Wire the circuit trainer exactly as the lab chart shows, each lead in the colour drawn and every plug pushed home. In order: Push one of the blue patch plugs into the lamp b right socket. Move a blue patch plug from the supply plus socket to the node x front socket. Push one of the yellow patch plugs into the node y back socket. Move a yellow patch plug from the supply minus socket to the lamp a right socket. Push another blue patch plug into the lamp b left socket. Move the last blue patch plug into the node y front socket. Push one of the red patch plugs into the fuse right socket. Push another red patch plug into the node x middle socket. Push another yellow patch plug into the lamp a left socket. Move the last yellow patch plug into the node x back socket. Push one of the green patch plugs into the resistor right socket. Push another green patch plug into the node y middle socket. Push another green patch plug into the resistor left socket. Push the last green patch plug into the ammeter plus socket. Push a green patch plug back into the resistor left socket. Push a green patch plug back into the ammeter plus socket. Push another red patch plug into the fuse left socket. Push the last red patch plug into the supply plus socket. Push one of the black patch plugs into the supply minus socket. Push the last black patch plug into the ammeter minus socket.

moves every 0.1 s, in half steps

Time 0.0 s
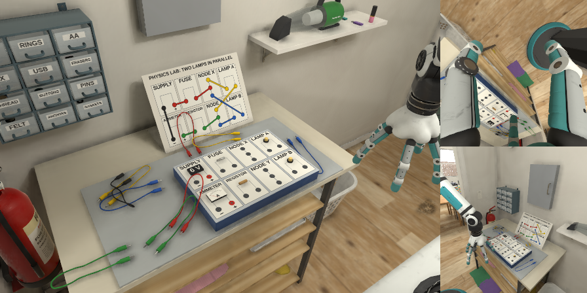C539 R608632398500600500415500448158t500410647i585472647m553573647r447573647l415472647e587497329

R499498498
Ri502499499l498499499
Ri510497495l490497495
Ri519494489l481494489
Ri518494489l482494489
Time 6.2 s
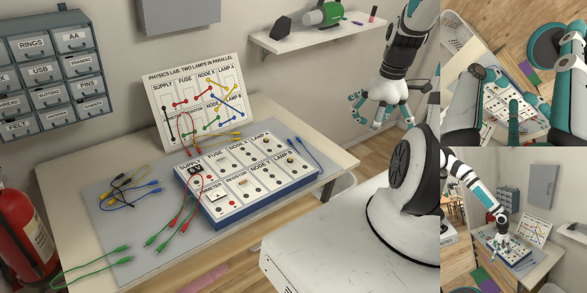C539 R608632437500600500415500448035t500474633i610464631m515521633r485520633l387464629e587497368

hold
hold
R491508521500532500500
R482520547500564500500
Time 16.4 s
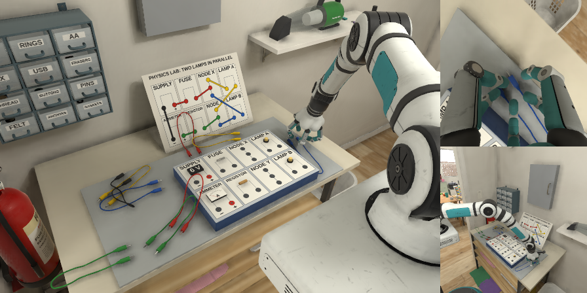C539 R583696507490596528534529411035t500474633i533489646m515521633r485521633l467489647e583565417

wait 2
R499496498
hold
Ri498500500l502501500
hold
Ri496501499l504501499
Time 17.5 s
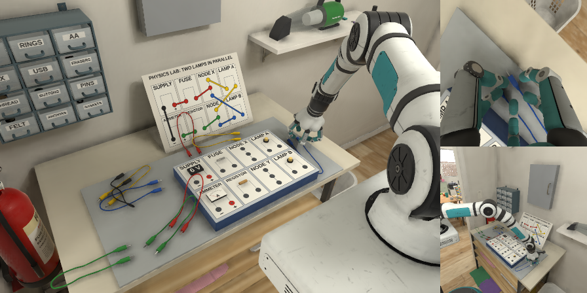C539 R583696507490596528534529411035t500474633i527491645m515521633r485521633l473491646e583565417

Ri496501499l504501499
Ri496501498l504501499
Ri496501498l504501498
Ri496501498l504501498
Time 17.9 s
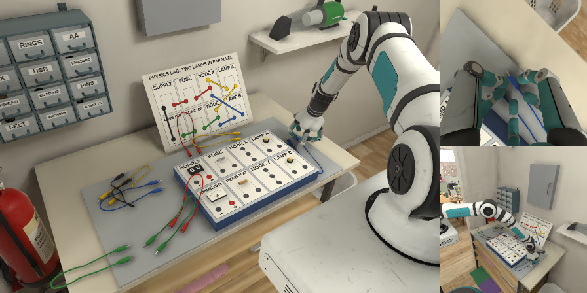C539 R583696507490596528534529411035t500474633i523492643m515521633r485521633l477492644e583565417

Ri496501498l504502498
Ri497501499l504502498
R499500498i498501499
R499508498i498501499l503501499
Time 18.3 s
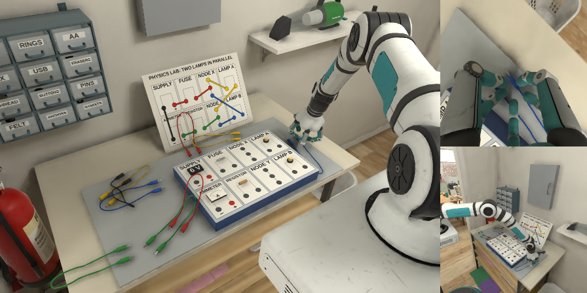C539 R583697507490596528534529411035t500474633i520493642m515521633r485521633l481494642e583565417

R499516498i498501499l503501499
R499520496l503501499
R499516498i498501500l503501499
R499512498i498501500l503501498
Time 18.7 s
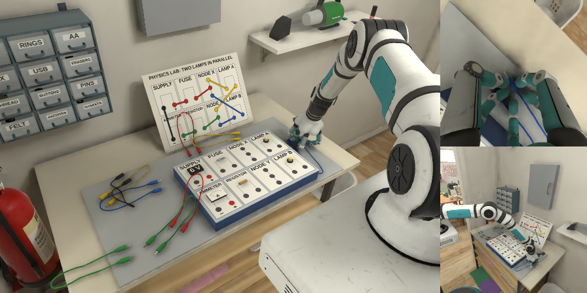C539 R583701507490596527534529411035t500474633i518494641m515521633r485521633l484495641e583568417

R501508498
Ri498501499l503501498
R499500498i497501499
hold
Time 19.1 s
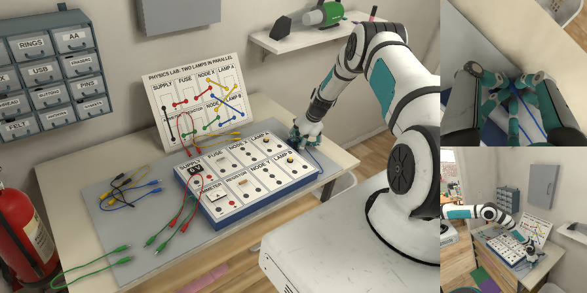C539 R583702507490596528534529411035t500474633i515495641m515521633r485521633l487496639e583570417

R499500498l502500500
Ri498501499l502500500
Ri498501499
R499498498i498501499l502501499
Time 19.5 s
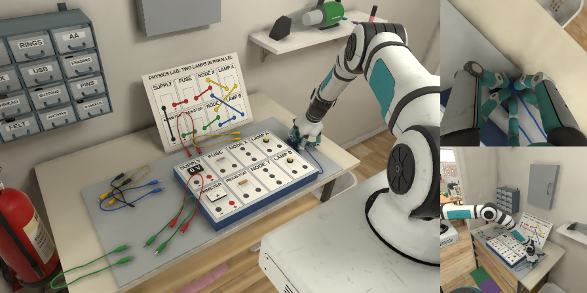C539 R583702507490596528534529411035t500474633i514496640m515521633r485521633l488496639e583570417

R499500498i498500499l502501498
Ri497500499l502502498
Ri497500498
hold
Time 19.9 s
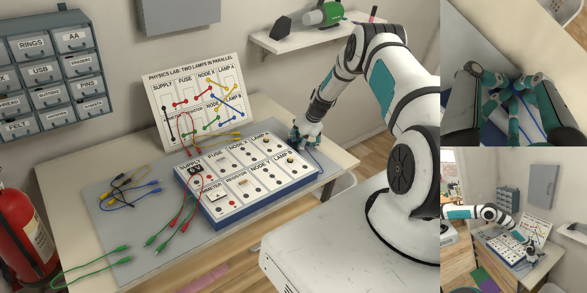C539 R583703507490596528534529411035t500474633i513496640m515521633r485521633l489497638e583571418

Rl502500500
Ri498500499l501500500
hold
Ri499501500l502500499
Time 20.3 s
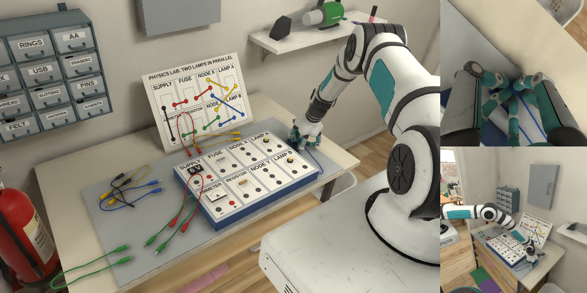C539 R583703507490596528534529411035t500474633i512496639m515521633r485521633l489497639e583570418

hold
hold
hold
R499502496
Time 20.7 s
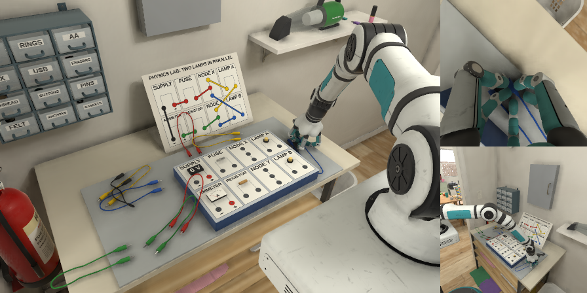C539 R583703507490596528534529411035t500474633i513496640m515521633r485521633l489497639e583570418

R499504496
R499506496
hold
hold
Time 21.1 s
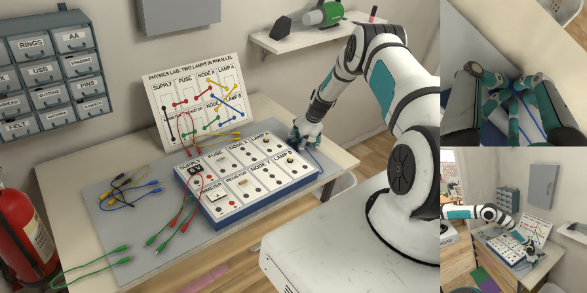C539 R583703507490596528534530411035t500474633i513496639m515521633r485521633l489497639e583571418

hold
Rl501500500
R499498498500500500500
hold
